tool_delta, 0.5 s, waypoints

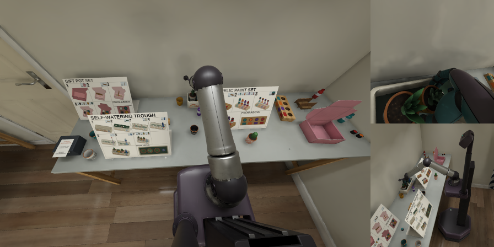R 124 697 717, -1 100 0, 66 0 75, 64, tips 16 7 124, 24 86 125, 6 86 125, -10 41 65, -21 39 58. Base. Camera 1588, 0 84 55, 100 0 0

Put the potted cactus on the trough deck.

R500500445500500500501t500500500i500501500m500500500r500500500l500500500 B500500500
